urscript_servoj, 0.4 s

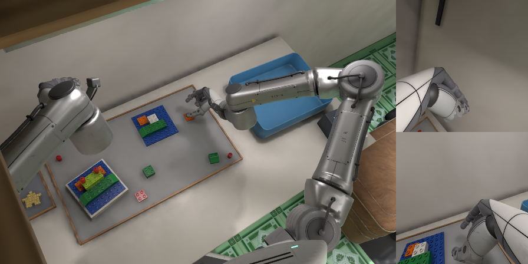R joints 103 79 -116 120 -151 37 -27, 635 -259 82, 38 59 -71, 83 -55 -2, 27, tips 14 21 134, 16 81 136, 7 47 80, -11 44 71. L joints 132 58 -107 102 -112 60 -28, 697 82 378, 63 -53 -57, -64 -77 0, 0, tips 17 -43 133, 19 -56 136, 7 -47 74, -11 -45 66. Torso joints 549. Camera 160 162 1065, 33 -35 -88, -56 -82 12
servoj([1.8026, 1.3790, -2.0243, 2.1005, -2.6373, 0.6424, -0.4639]) # right
rq_move(188) # right
set_thumb([0.014, 0.021, 0.134]) # right
set_index([0.016, 0.081, 0.136]) # right
set_middle([0.007, 0.047, 0.080]) # right
set_ring([-0.011, 0.044, 0.071]) # right
servoj([2.3076, 1.0158, -1.8609, 1.7820, -1.9544, 1.0408, -0.4929]) # left
rq_move(255) # left
set_thumb([0.017, -0.043, 0.133]) # left
set_index([0.019, -0.056, 0.136]) # left
set_middle([0.007, -0.047, 0.074]) # left
set_ring([-0.011, -0.045, 0.066]) # left
set_torso([0.549])

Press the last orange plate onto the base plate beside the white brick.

servoj([1.7790, 1.4637, -2.1233, 1.9231, -2.5742, 0.1444, -0.8048]) # right
rq_move(187) # right
set_thumb([0.013, 0.021, 0.134]) # right
set_index([0.016, 0.081, 0.135]) # right
set_ring([-0.011, 0.043, 0.071]) # right
servoj([2.3072, 1.0158, -1.8614, 1.7810, -1.9541, 1.0407, -0.4936]) # left
set_thumb([0.017, -0.046, 0.133]) # left
set_index([0.019, -0.052, 0.134]) # left
set_ring([-0.011, -0.044, 0.066]) # left
